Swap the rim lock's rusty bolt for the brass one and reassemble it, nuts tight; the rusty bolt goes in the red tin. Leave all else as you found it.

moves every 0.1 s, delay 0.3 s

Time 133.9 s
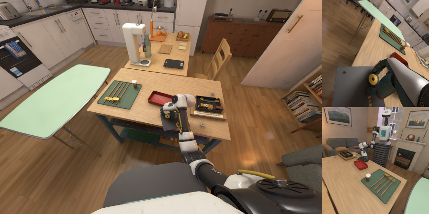C552 R518662356500600500410500543049t515515624i524578626m507578625r490540566l479539560e539627271 E492549

R499468499
R499469499
R499474498
R499483499
hold
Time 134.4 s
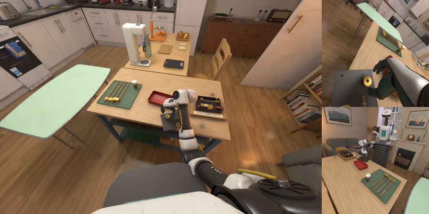C552 R518653356500600500410500543049t515515624i524578626m507578625r490540566l479539560e539626273 E492549

hold
hold
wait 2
B501499500
B507494500
B517484500
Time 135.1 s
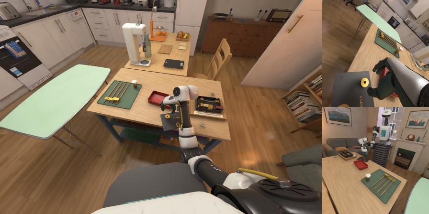C552 R518646356500600500410500543049t515515624i524578626m507578625r490540566l479539560e538625275 E492549

B528473499
B535466499
B535467499
B528473500
B517484500
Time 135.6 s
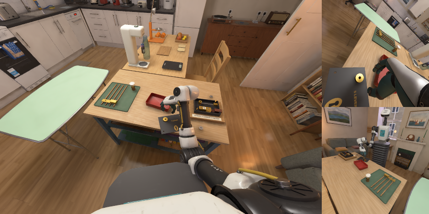C552 R519646357500600501410500543049t515515624i524578626m507578625r490540566l479539560e538625275 E492549

hold
hold
hold
hold
hold
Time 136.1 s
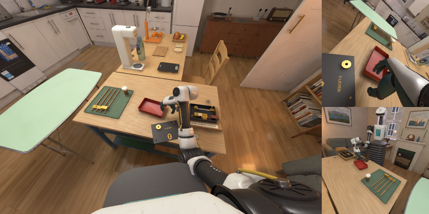C552 R517646355500600500410500543049t515515624i524578626m507578625r490540566l479539560e536625273 E492549

hold
hold
hold
hold
hold
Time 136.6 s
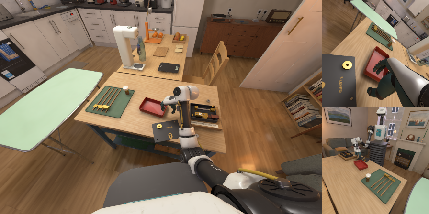C552 R518646356500600500410500543049t515515624i524578626m507578625r490540566l479539560e538625274 E492549

hold
R504489499
R511480498500499500500t500496500i500504500m500504500
R529480497501497501500
R546489496501496501500
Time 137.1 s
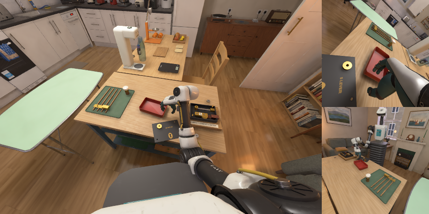C552 R518646356500600500410500543049t515515624i524578626m507578625r490540566l479539560e538625275 E492549

R561496495500495502500
R565498494500494502500i500501500
R567498494500494502500
R566498493501493502500
R566499493501494502500
